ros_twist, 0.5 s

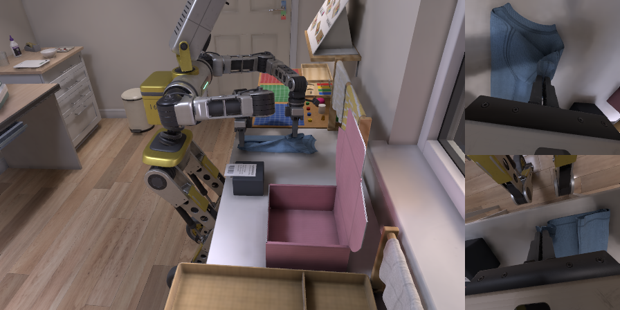R 235 43 42, 0 -15 -99, -3 99 -15, 3. L 460 71 83, -1 -20 -98, 12 -97 20, 4. Base. Camera 442 -1194 810, -17 82 -55, 99 16 -6

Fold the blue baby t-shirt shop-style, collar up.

right_twist: {linear: {x: -0.001, y: 0.017, z: -0.006}, angular: {x: -0.15, y: 0.00, z: 0.00}}
right_gripper: {position: 0.000}
left_twist: {linear: {x: -0.002, y: 0.065, z: -0.025}, angular: {x: -0.22, y: 0.07, z: 0.27}}
left_gripper: {position: 0.006}
cmd_vel: {linear: {x: 0.000, y: 0.000}, angular: {z: 0.000}}
